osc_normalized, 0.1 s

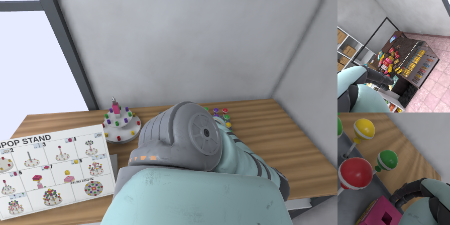R -238 -564 41, 0 0 -100, -99 -16 0, 60, tips 13 3 105, 20 74 105, 6 75 105. L 413 293 607, 1 0 -100, -100 0 -1, 81, tips 13 10 103, 18 -89 104, 3 -90 105. Base. Head -85 44. Camera -2 -82 719, 6 -72 -69, -100 -9 0

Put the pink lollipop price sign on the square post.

[0.002, -0.002, -0.022, 0.000, 0.000, 0.000, -0.28, 0.001, 0.009, 0.000, 0.000, -0.017, 0.000, 0.000, -0.015, 0.000, 0.000, 0.000, 0.000, 0.000, 0.000, 0.000, -1.00, 0.000, 0.000, 0.000, 0.000, 0.000, 0.000, 0.000, 0.000, 0.000, 0.000, 0.000, 0.000, 0.000, 0.000]
